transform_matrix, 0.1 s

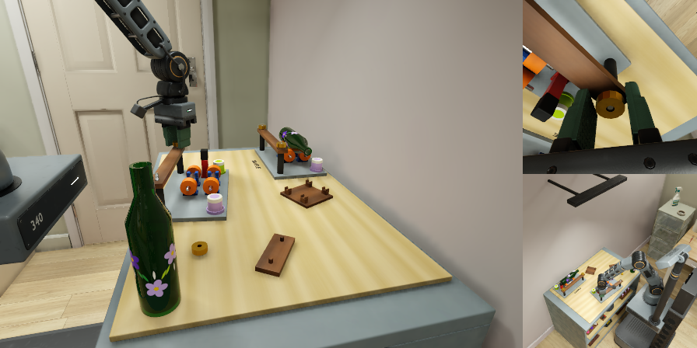R 397 246 111, 0 0 -100, -77 64 0, 32. Base. Camera 444 -528 317, 21 90 -37, 97 -22 1
matrix: -0.637 -0.771 0.003 0.397 -0.771 0.637 0.005 0.246 -0.005 0.001 -1.000 0.111; gripper: 0.032
base: 0.000 0.000 0.000

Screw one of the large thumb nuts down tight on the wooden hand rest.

matrix: -0.416 -0.909 0.001 0.397 -0.909 0.416 0.005 0.246 -0.005 0.001 -1.000 0.111; gripper: 0.039
